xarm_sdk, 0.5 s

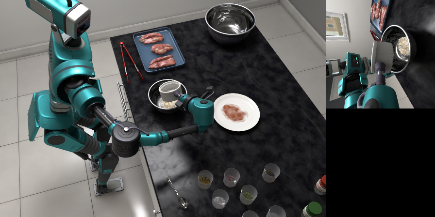R 408 -281 145, -25 87 -42, 44 -29 -85, 0. Camera 156 -1026 1105, 15 58 -80, 96 -28 -2
arm.set_servo_cartesian([408.1, -280.7, 145.2, -116.4, -18.2, 25.0])
arm.set_gripper_position(0)

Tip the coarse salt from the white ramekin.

arm.set_servo_cartesian([408.8, -266.2, 157.6, -141.3, -12.7, 35.9])
